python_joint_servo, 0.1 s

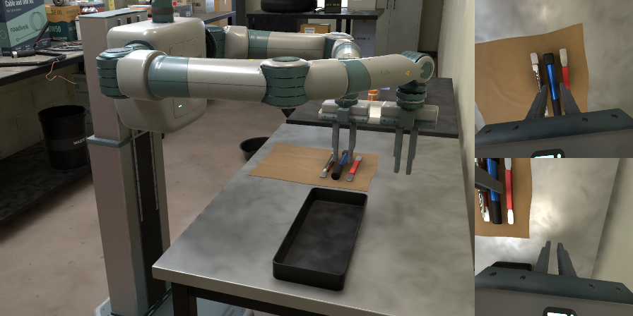R joints 91 4 -91 56 92 -90 -38, 739 7 78, 0 0 -100, 100 -1 0, 18. L joints 85 34 -89 111 -95 90 -11, 557 131 34, 0 -1 -100, 100 4 0, 32. Torso joints 664. Base. Camera 848 -1226 584, -39 84 -37, 91 41 -2
right.servo_j([1.597, 0.071, -1.593, 0.976, 1.598, -1.569, -0.661])
right.gripper.move(0.018)
left.servo_j([1.484, 0.592, -1.547, 1.930, -1.650, 1.567, -0.189])
left.gripper.move(0.032)
torso.move(0.664)
base.move(0.000, 0.000, 0.000)

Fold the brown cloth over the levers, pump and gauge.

right.servo_j([1.597, 0.070, -1.593, 0.974, 1.599, -1.570, -0.662])
left.servo_j([1.540, 0.603, -1.536, 1.870, -1.590, 1.592, -0.261])
